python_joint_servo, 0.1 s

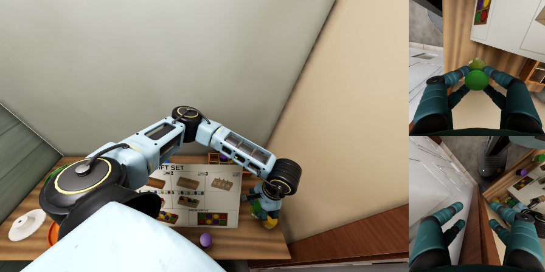R joints 19 132 25 131 -30 92 134, 260 -230 497, 0 0 -100, 0 100 0, 45, tips 19 -31 131, 19 30 131, -19 30 131, -19 -30 131. L joints 77 21 -95 107 -105 84 137, 373 7 174, 1 0 -100, 65 76 0, 20, tips 19 18 130, 19 -19 131, -19 -19 130, -19 18 131. Torso joints 842. Base. Head 40 45. Camera 114 51 707, 54 45 -71, 64 -77 0
right.servo_j([0.325, 2.310, 0.437, 2.279, -0.521, 1.601, 2.343])
right.gripper.move(0.045)
right.move_thumb(0.019, -0.031, 0.131)
right.move_index(0.019, 0.030, 0.131)
right.move_middle(-0.019, 0.030, 0.131)
right.move_ring(-0.019, -0.030, 0.131)
left.servo_j([1.342, 0.372, -1.653, 1.874, -1.831, 1.474, 2.389])
left.gripper.move(0.020)
left.move_thumb(0.019, 0.018, 0.130)
left.move_index(0.019, -0.019, 0.131)
left.move_middle(-0.019, -0.019, 0.130)
left.move_ring(-0.019, 0.018, 0.131)
torso.move(0.842)
base.move(0.000, 0.000, 0.000)
head.move(0.698, 0.785)

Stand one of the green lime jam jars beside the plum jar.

right.move_index(0.019, 0.031, 0.131)
right.move_middle(-0.019, 0.031, 0.131)
right.move_ring(-0.019, -0.031, 0.131)
left.servo_j([1.427, 0.438, -1.574, 1.767, -1.716, 1.529, 2.163])
left.gripper.move(0.006)
left.move_thumb(0.018, 0.007, 0.126)
left.move_index(0.019, -0.001, 0.124)
left.move_middle(-0.019, -0.001, 0.123)
left.move_ring(-0.019, 0.000, 0.123)
